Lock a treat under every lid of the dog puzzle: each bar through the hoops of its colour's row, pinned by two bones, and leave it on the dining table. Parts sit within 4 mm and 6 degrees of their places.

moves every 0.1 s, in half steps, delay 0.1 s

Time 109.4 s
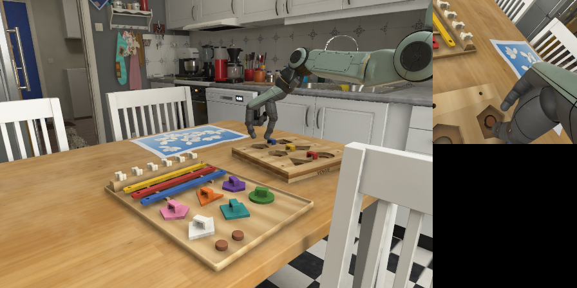C516 R535562485500600500408500538012t520535649i521578650m508553589r487549579e606502402

R491480456500482500500i500501500
R484484429500472500500
R479492407498462501500
R476496400498458501500
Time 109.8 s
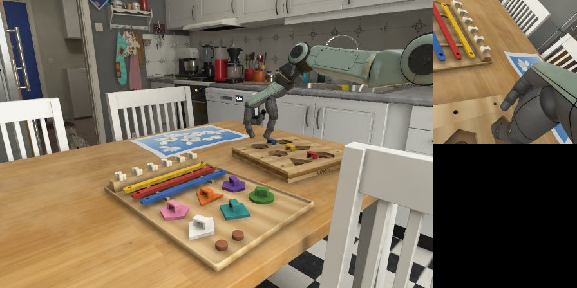C516 R531559470500600501402500518013t519534649i521579650m508553590r487549579e608504396

R476500400498460501500
R477502397498460501500
R477502397498458501500
R475502398498458501500
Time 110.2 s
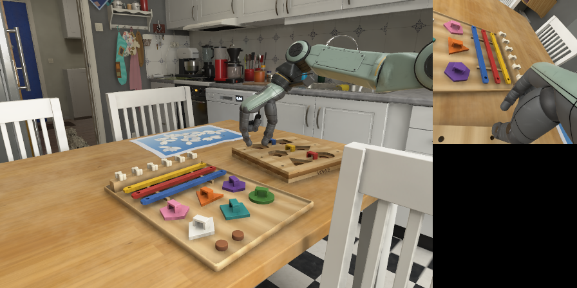C516 R527559450500600501400500491013t519534649i521579650m508553590r487549579e609506390

R475502398498458501500
R474502394497458499500
R474500396497458499500
R475500398498458501500
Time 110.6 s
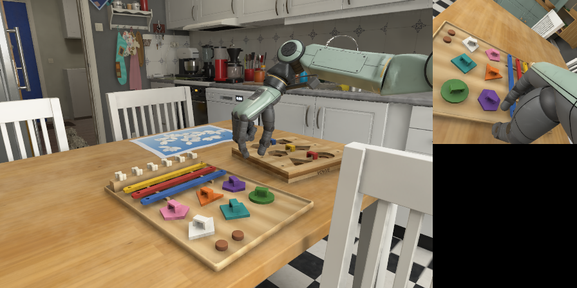C516 R521559424500600501410500456013t519534649i521579650m508553590r487549579e609507384

R477502397496458502500
R477502397496460502500
R475502398498460501500
R474502396498458501500
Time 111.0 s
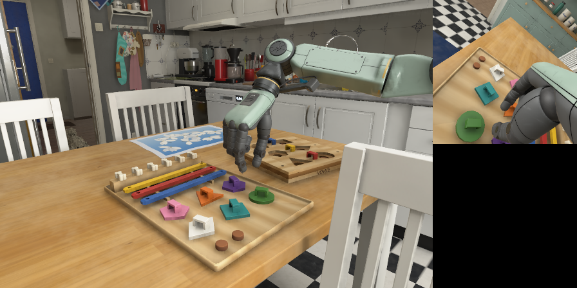C516 R516559404499600500426500433013t519534649i521579650m508553590r487549579e608507382

R474502396497458499500
R475504398497458499500
R476508400498460501500
R476518406498462501500
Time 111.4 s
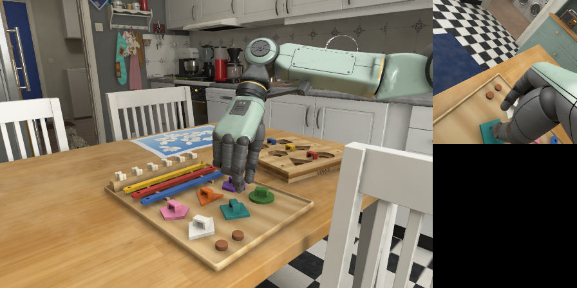C516 R510560378500600500454500411013t519534649i521579650m508553590r487549579e600506379

R479528418496466502500
R485536443496478502500
R492534471498490501500
R498520490
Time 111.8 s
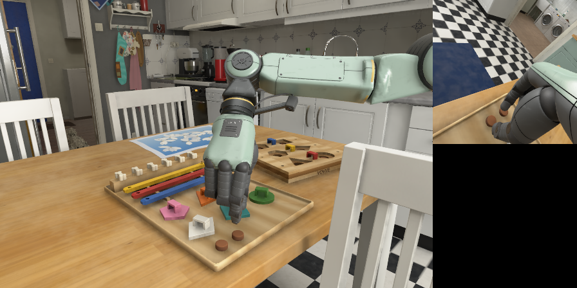C516 R507567366500600499471499404013t519534649i521579650m508553590r487549579e595505378

R499506498
hold
hold
R500512500
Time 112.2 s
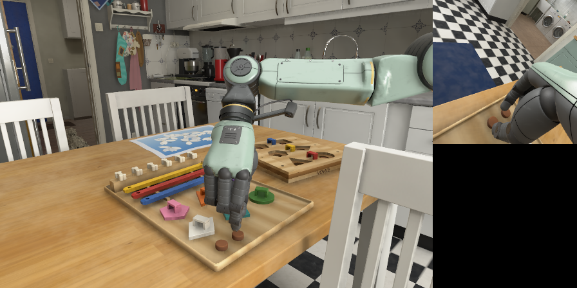C516 R507568365500600499471499404013t519534649i521579650m508553590r487549579e594504377

R500524500
R500526500
R500520500
R498518501
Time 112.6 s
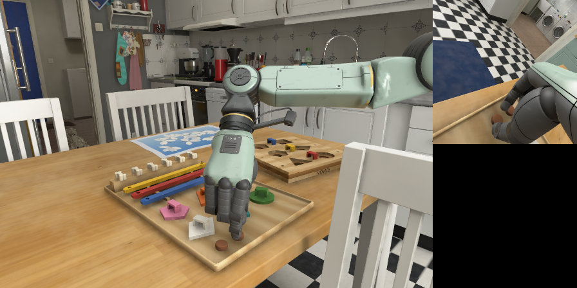C516 R507573365500600499471499404013t519534649i521579650m508553590r487549579e594504378

R501516502
R501510502
hold
hold
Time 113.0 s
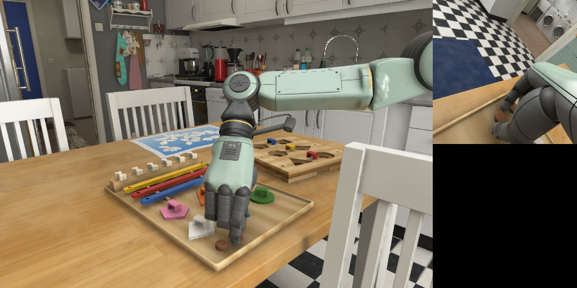C516 R507575365499600499471499404013t520534649i521579650m508553590r487549579e593504378

Rt500502500i500497500
Rt500506500i500494500
hold
R501502497t500506500i501494500
Rt500502499i501498499
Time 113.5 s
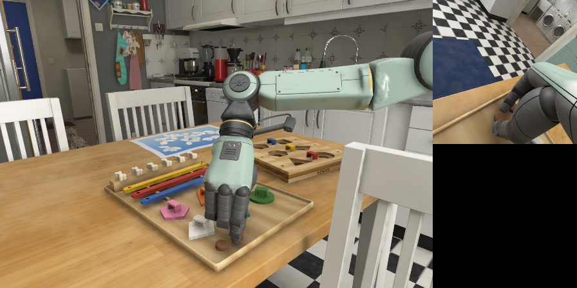C516 R507575365499600499471499404007t520537649i521574651m508553590r487549579e594504378

Rt500504499i500497499m500500498r500500499
R500500500m500500497r500500498
R500482500m500499496r500500497
R502460504i501497499
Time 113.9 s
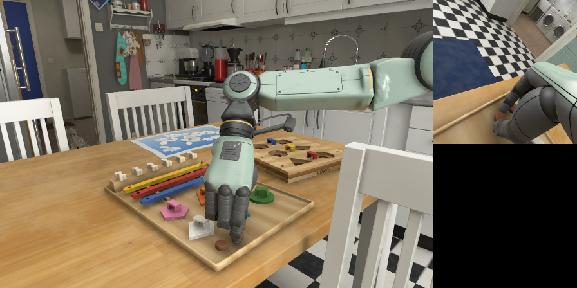C516 R507575365500600499471499404006t519538649i521573650m508553588r487549578e594504378

R508442520500504500500
R517434541500508500500
R525448565499514498500
R533468586499518498500
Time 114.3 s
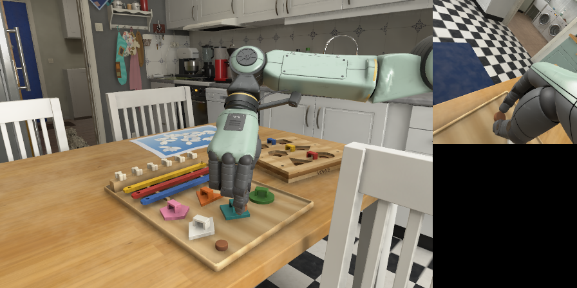C516 R510561374499600499465499406006t519538649i522573650m508552586r487549576e598505379

R536484593500520500500
R537494595502520499500
R537500595501520497500
R537502595501520497500
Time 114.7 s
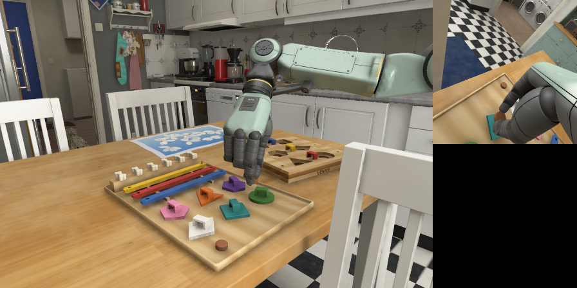C516 R517559392499600499453498412006t519538649i522573650m508552586r487549576e603506381

R536502598502520499500
R539500599502522499500t502504499i500497500m500500499r500500499
R539500599503522497500
R538502597503520497500
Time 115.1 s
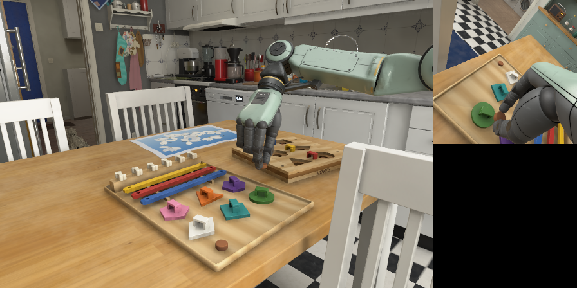C516 R526559413499600499439498421006t520538649i521574651m508552585r487549576e606506385

R536502598502520499500
R536500598502520499500
R538500597501520497500
R538500597501522497500
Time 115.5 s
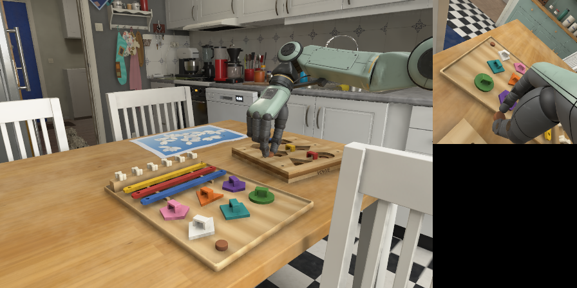C516 R534559435499600499427499431005t521538649i521574651m508552585r487549575e606505392

R537504595502520499500
R537506595504520498500
R535512589504520498500
R530518578502518499500
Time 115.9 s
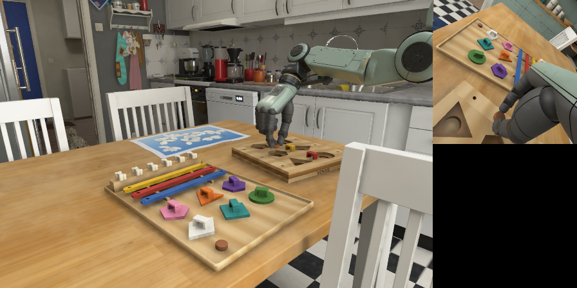C516 R543561458500600500416499445005t521538649i521574651m508552585r487549575e606502404

R519526551502510499500
R508534525502504499500
R501536508
R501532502
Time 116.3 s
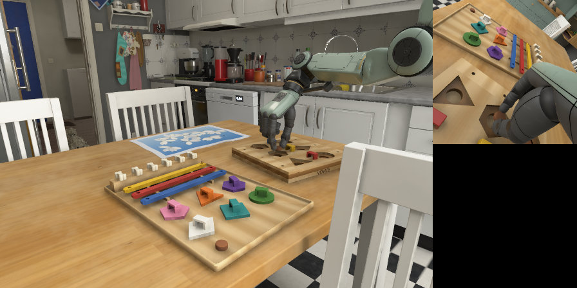C516 R546567466500600499414499450005t521538649i521574651m508552585r487549575e606500409

R500518500t499503499
hold
hold
R502500499
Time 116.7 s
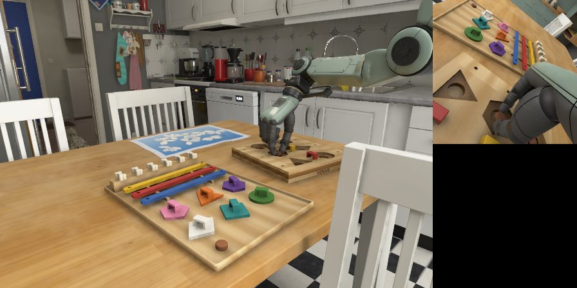C516 R546570466500600500414500450005t520538649i521574651m508552585r487549575e606500409

R499500498
R499500498
hold
R501500497
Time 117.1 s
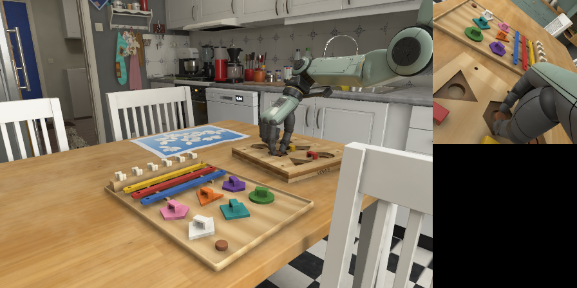C516 R546570466500600500414500450005t519538649i521574651m508552585r487549575e606500409

hold
hold
hold
Rt501501500i500498500
Rt499500500i500499500
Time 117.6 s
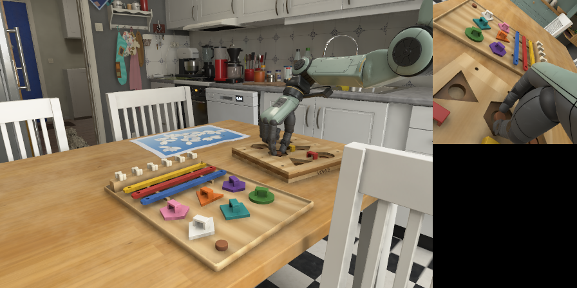C516 R546570466500600500414500450005t519538649i521574651m508552585r487549575e606500409

Rt500499500i500501500
hold
Rt500499500i500502500
Rt500499500
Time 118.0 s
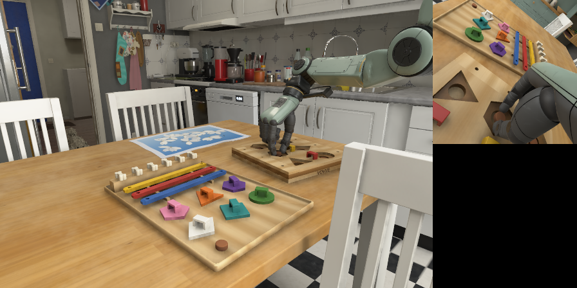C516 R546570466500600500414500450008t519537649i521575651m508552585r487549575e606500409

Rt500496500i499504500
Rt500497500i499504499m500500502r500500502
Rt500499500i499502499m500500503r500500503
hold
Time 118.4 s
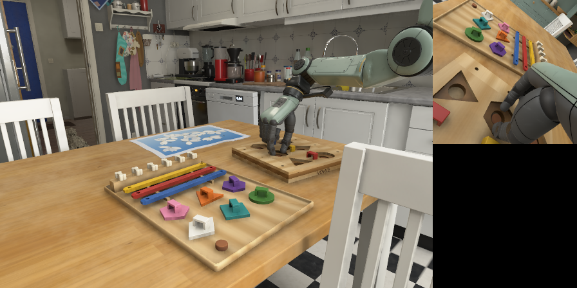C516 R546570466500600500414500450012t519534649i521578650m508552587r487549577e606500409

R500490500m500500502r500500502
R500474500m500500502
R500466500i500499500
R500468500r500500501
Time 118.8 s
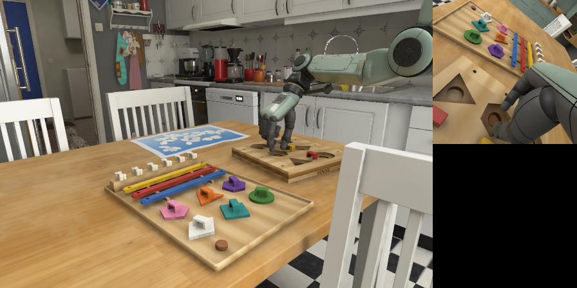C516 R546565466500600500414500450012t519534649i520578650m508552589r487549579e606500408

R500478500
hold
hold
R500500500
hold
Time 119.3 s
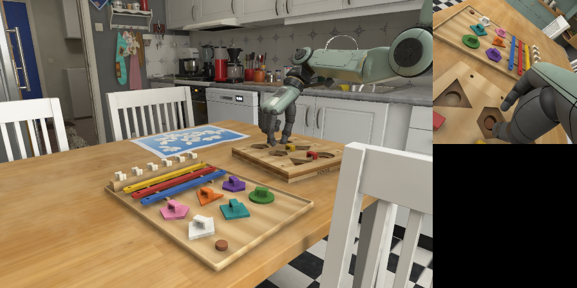C516 R546562466500600500414500450011t519534649i520578650m508552589r487549580e606500408

hold
hold
R501500502
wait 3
R492490482500498500500t500499500i500501500
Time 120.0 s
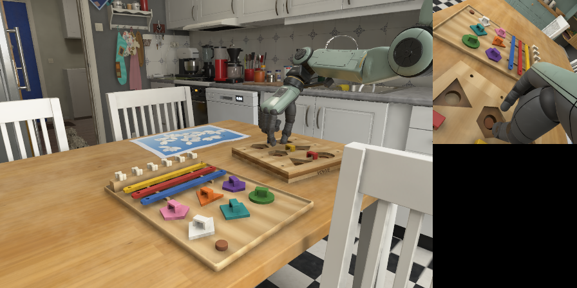C516 R546562466500600500414500450011t519534649i520578650m508552589r487549580e606500408

R483480459500494500500
R471482434500488500500
R464490418500482500500
R462496408500482500500
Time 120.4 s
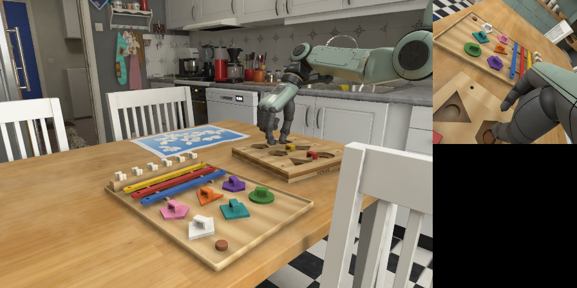C516 R541559455500600500417500444013t519534649i521579650m508552589r487549580e606503400

R460500408498482501500
R460502408498482501500
R460500408498482501500
R460500408498482501500
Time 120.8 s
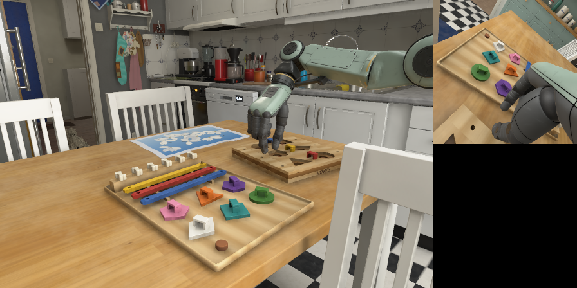C516 R533559437500600501425501434013t519534649i521579650m508552589r487549580e606505393

R460502408498482501500
R459502407498482501500
R462500408498482501500
R460500408498482501500
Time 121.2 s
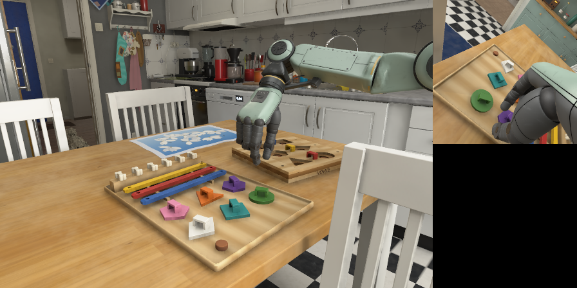C516 R524559416500600501435501424013t519534649i521579650m508552589r487549580e605506387

R460500408497482503500
R460500408497482503500
R460502408498482501500
R458502409498482501500
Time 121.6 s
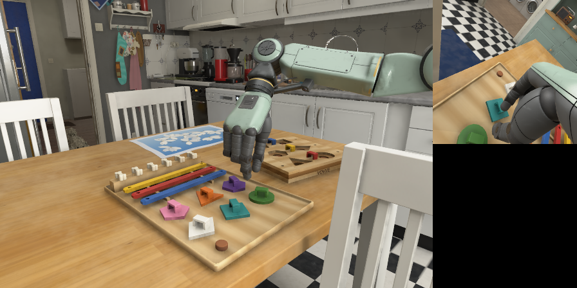C516 R516559395500600500447500415013t519533649i521579650m508552589r487549580e603506382

R458502409498482501500
R460504408498482501500
R461508410498482501500
R461518417496484502500
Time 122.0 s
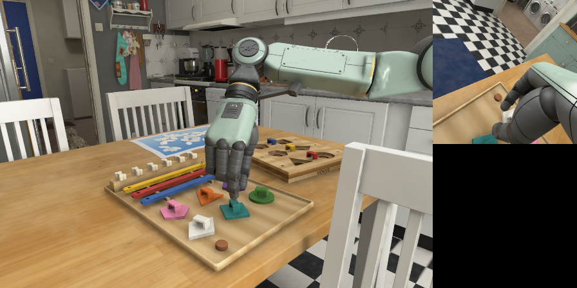C516 R507560374500600500459500409013t519533649i521579650m508552589r487549580e596505379

R467528429497486503500
R478534453499492503500
R488532477498496501500
R495520493
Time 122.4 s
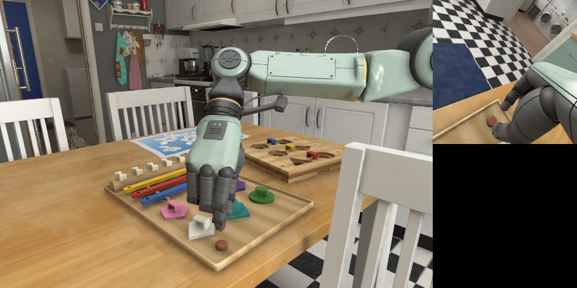C516 R500567358500600500469500405013t519534649i521579650m508552589r487549580e588502376

hold
hold
hold
hold
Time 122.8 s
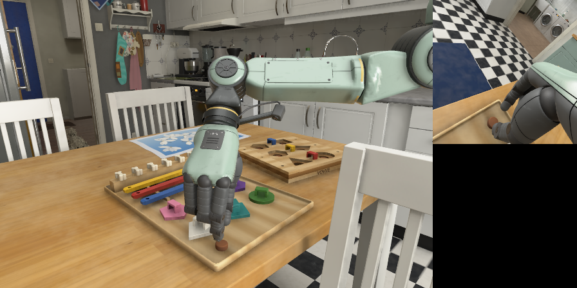C516 R499568358500600499470499405013t519533649i521579650m508552589r487549580e588502376

hold
hold
R499500503
hold
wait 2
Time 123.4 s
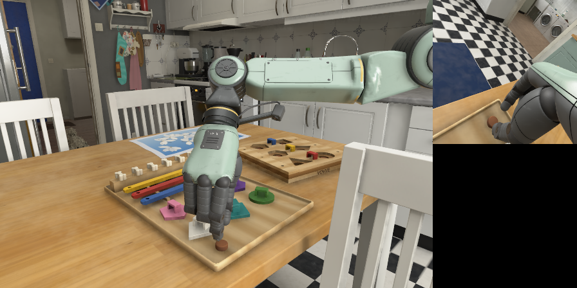C516 R499568358500600499470499405013t519534649i521579650m508552589r487549580e588502376

R500512500
R500524500
R499526498
R499522498
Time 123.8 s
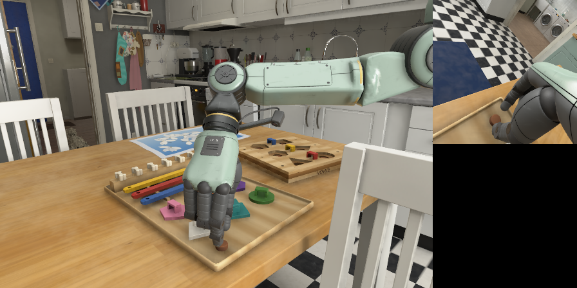C516 R499572358500600499470499405013t519533649i521579650m508552589r487549580e587502376

R500518500
R502516499
R502510499
hold
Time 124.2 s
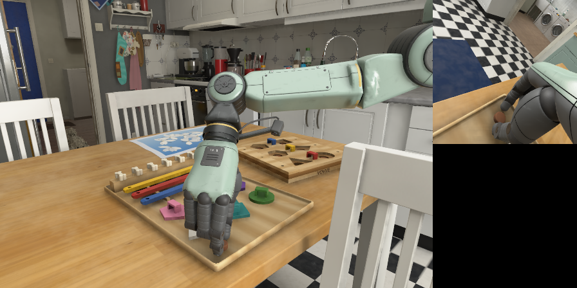C516 R499575358500600499470499405013t519533649i521579650m508552589r487549580e587502377

hold
Rt500504500i500496500
Rt500506500i500495500
Ri500494500
Rt501506500i501494500
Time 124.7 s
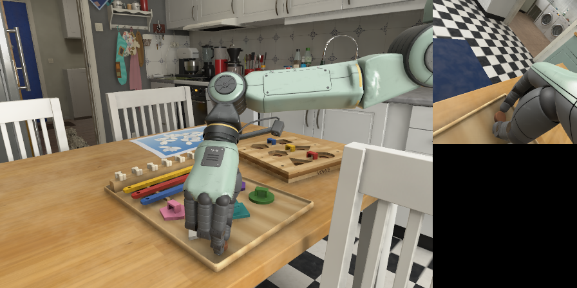C516 R499575358500600499470499405008t519537649i521575650m508552589r487549580e587502376

Rt500502500i500498500
Rt501504499i501497499m500500499r500500499
R500492500m500500497r500500497
R500470500
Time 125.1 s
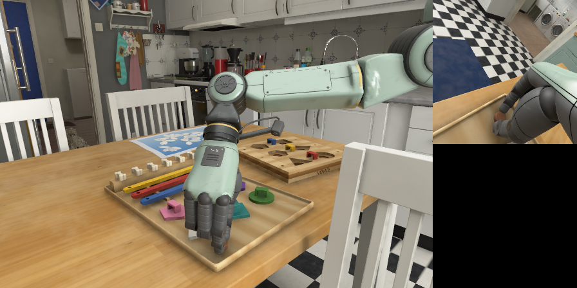C516 R499575358500600499470499405006t519538649i521573651m508552588r487549579e587502376

R507448512500504500500m500500497r500500497
R522432532500508500500
R539438557500514500500
R552458578500518500500
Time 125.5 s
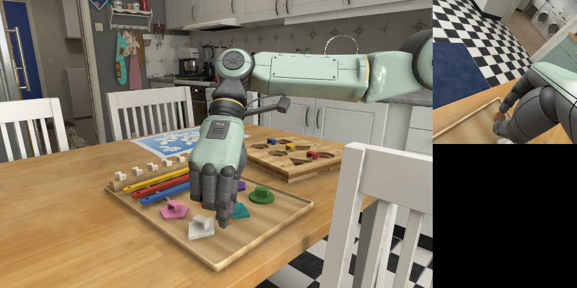C516 R504562365499600499464499407006t519538649i522573651m508552585r487549576e594504377

R558478588499520498500
R560492592501522497500
R559498590501522497500
R559500590501520497500
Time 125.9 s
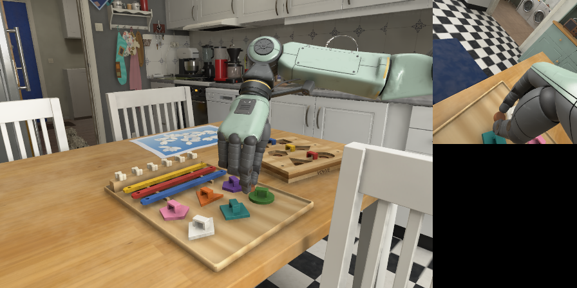C516 R515559382499600499451498413006t519538649i522573651m508552585r487549576e604507379

R560500592502522499500
R562500593502522499500
R562500593503522497500
R561500594503522497500
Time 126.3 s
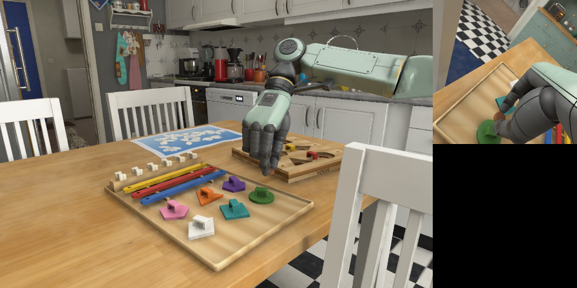C516 R528558402499600499437498422006t519538649i522573651m508552585r487549576e612508379

R561500594501522497500
R561500594501522497500
R561500594504522498500
R562500591504522498500
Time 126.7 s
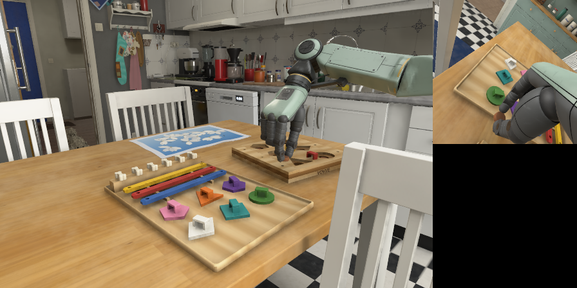C516 R542558423499600499425498434006t519538649i522573651m508552585r487549576e615508381

R559504590501522497500
R556512587501520497500
R547522572501516497500
R530532546501510497500
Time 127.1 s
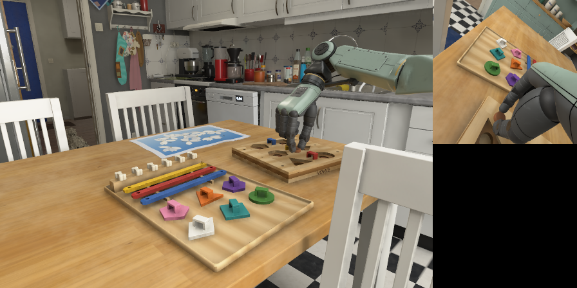C516 R554560442499600499415499447006t519538649i522573651m508552585r487549576e616508386

R514536524503506497500
R505536507
R500526500
R500512500
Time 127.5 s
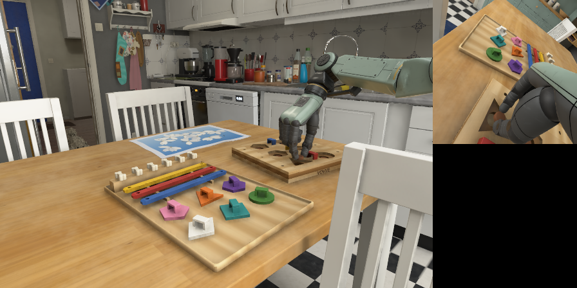C516 R557567446500600500413500450006t519538649i522573651m508552585r487549576e616507388

hold
hold
hold
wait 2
R501500497
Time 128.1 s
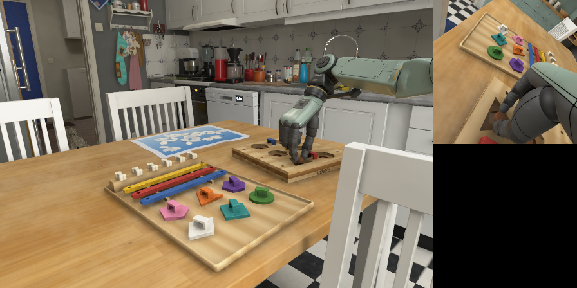C516 R557568447500600500413501450006t519538649i522573651m508552585r487549576e616507388

hold
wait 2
Rt500502500i500499500
Rt499500500i500499500
Rt500499500i500501500
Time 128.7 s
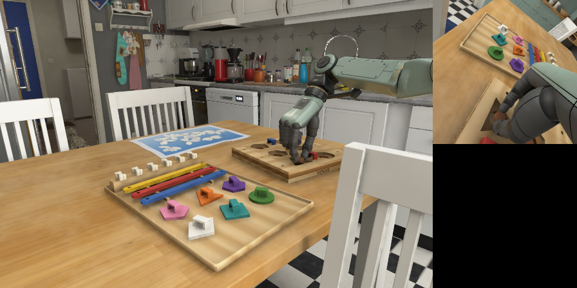C516 R557568446500600500413500450006t519538649i521574651m508552585r487549576e616507388

hold
Rt501499500i500501500
Rt501499500i500502500
Rt500496500i499504500
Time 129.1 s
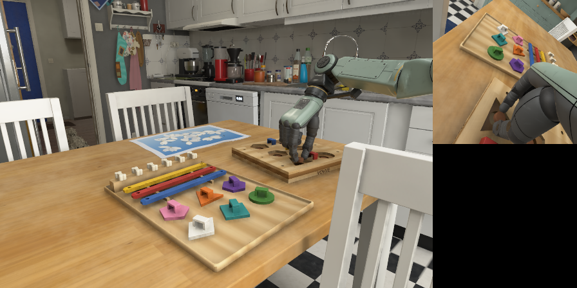C516 R557568446500600500413500450008t519536649i522575651m508552585r487549576e616507388

Rt500497500m500500501r500500501
Rt500499500m500500503r500500503
Rt500501499
Ri500500499m500500503r500500502
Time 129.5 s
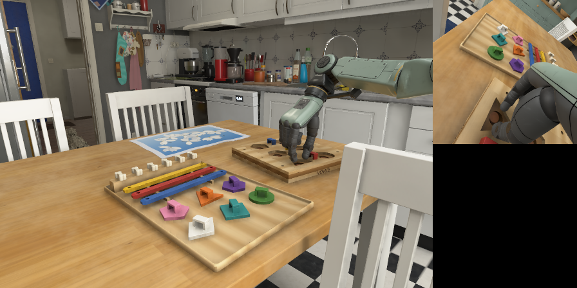C516 R557568446500600500413500450013t519534649i521578651m508552587r487549578e616507388

Rr500500501
R500492500r500500501
R500480500
R500474500
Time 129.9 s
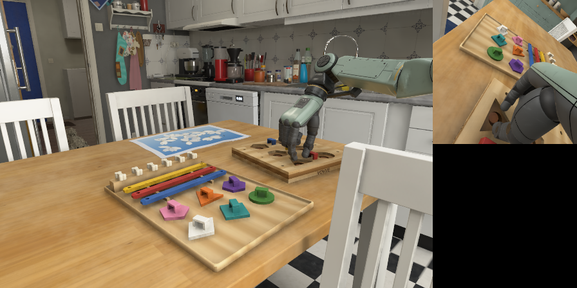C516 R557566446500600500413500450011t519535648i521578650m508552589r487549579e616507388

R500474500
R500482500
hold
hold
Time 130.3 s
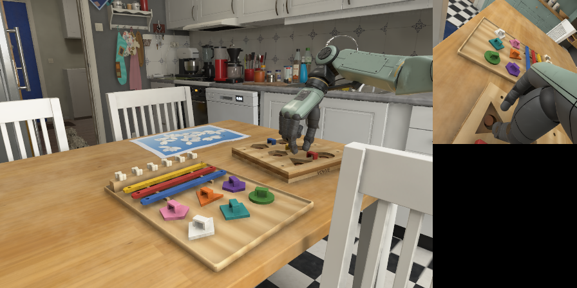C516 R557562446500600500413501450011t519535648i521578650m508552589r487549579e616507388

hold
R498502496497500508500
R496502495491500515500
R495504493487500521500
R492504492485500526500
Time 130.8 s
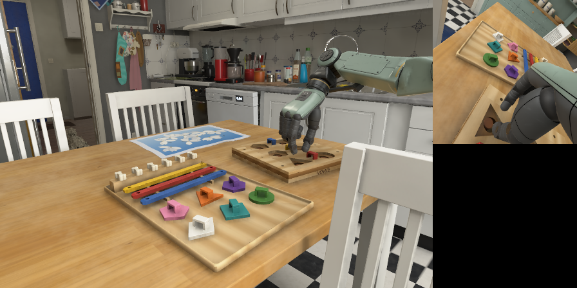C516 R556563445493600496414492450011t519535648i521578650m508552589r487549579e617507388

R492504490485500528500
R492506492487500525500
R493510494489500520500
R495512498493500514500
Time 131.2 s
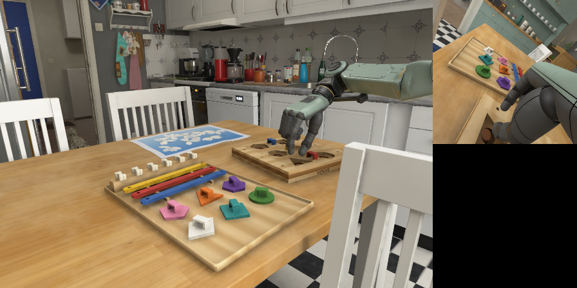C516 R554563443476596486417472452011t519535648i521578650m508552589r487549579e617507390

R497516499
R500520500
R502520499500500500500
R502516499
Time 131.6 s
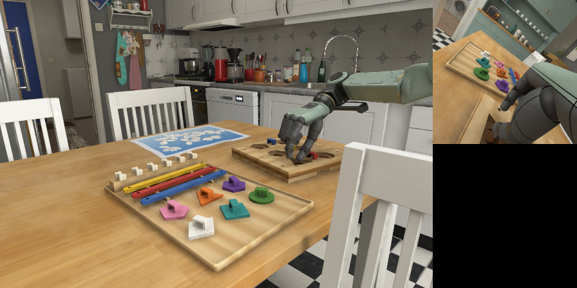C516 R553567443470594483419465453011t519535648i521578650m508552589r487549579e617507391

R500510500
hold
hold
hold
Rt500499501
